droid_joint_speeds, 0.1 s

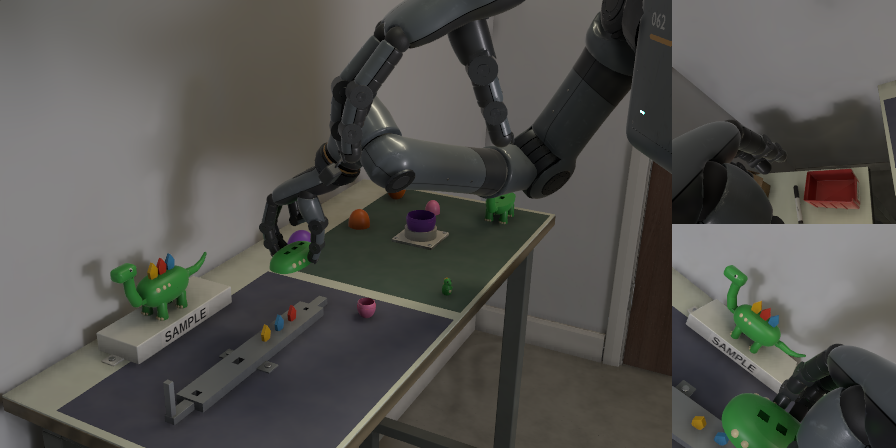R joints 14 26 -28 110 -5 -94 67, 557 -225 140, 1 1 -100, 82 -57 0, 42, tips 17 17 124, 26 76 125, 6 75 125, -14 42 56. L joints -50 107 74 134 90 -70 53, 468 275 456, 0 0 -100, -100 0 0, 96, tips 17 13 122, 29 -106 123, 6 -107 125, -18 -107 121. Torso joints 735. Base. Camera 584 880 631, -7 -92 -38, -100 8 0

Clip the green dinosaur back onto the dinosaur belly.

[-0.66, 0.35, 0.34, 0.58, 0.11, 0.16, -0.15, 0.72, 0.000, 0.000, 0.000, 0.000, 0.000, 0.000, 0.000, 0.000, 0.000, 0.000, 0.000, 0.000, -0.01, 0.00, -0.02, 0.02, -0.03, 0.02, 0.01, 0.00, 0.000, 0.000, 0.000, 0.000, 0.000, 0.000, 0.000, 0.000, 0.000, 0.000, 0.000, 0.000, 0.010, 0.000, 0.000, 0.00]
